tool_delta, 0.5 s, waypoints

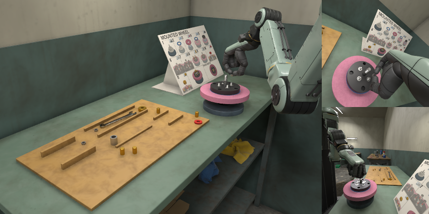R 294 351 1101, 0 100 -1, -44 1 90, 0, tips 22 41 128, 25 67 131, 8 53 78, -13 50 69. Base. Camera 493, 0 41 91, 100 0 0

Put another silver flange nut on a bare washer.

R501501506500499500499t501503499i501496498m500500500r500500500 B500500500
